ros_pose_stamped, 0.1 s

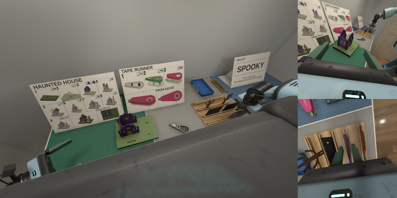R 293 -670 70, 2 -26 -97, -100 0 -2, 26. L 286 238 160, 45 -88 -14, -89 -46 -1, 109. Base. Camera 97 -22 623, 62 -18 -76, -28 -96 0
right_pose: {position: {x: 0.2928, y: -0.6697, z: 0.0701}, orientation: {x: 0.699, y: -0.703, z: 0.100, w: 0.086}}
right_gripper: {position: 0.0260}
left_pose: {position: {x: 0.2865, y: 0.2377, z: 0.1603}, orientation: {x: 0.642, y: -0.396, z: 0.562, w: 0.339}}
left_gripper: {position: 0.1094}
base: {forward: 0.0000, left: 0.0000, turn_left: 0.000}

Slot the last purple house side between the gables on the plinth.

right_pose: {position: {x: 0.2930, y: -0.6693, z: 0.0707}, orientation: {x: 0.700, y: -0.702, z: 0.101, w: 0.086}}
left_pose: {position: {x: 0.2862, y: 0.2381, z: 0.1606}, orientation: {x: 0.642, y: -0.396, z: 0.562, w: 0.339}}
base: {forward: -0.0001, left: 0.0000, turn_left: 0.000}
